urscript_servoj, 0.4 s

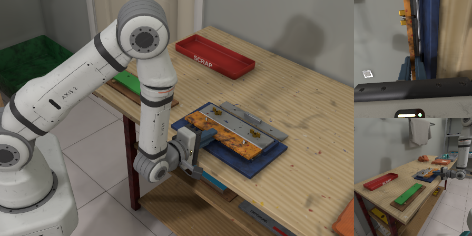R joints 14 46 139 -36 -87 -93, 573 3 800, 92 37 -13, -12 -4 -99, 8. Torso joints 378. Base. Camera 139 -825 1586, 29 73 -62, 93 -37 1
servoj([0.2507, 0.7968, 2.4335, -0.6234, -1.5149, -1.6185])
rq_move(236)
set_torso([0.378])
set_base([0.000, 0.000, 0.0000])

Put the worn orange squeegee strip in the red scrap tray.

servoj([0.2582, 0.8024, 2.4310, -0.6413, -1.5594, -1.6200])
rq_move(254)
set_base([0.000, 0.000, 0.0001])
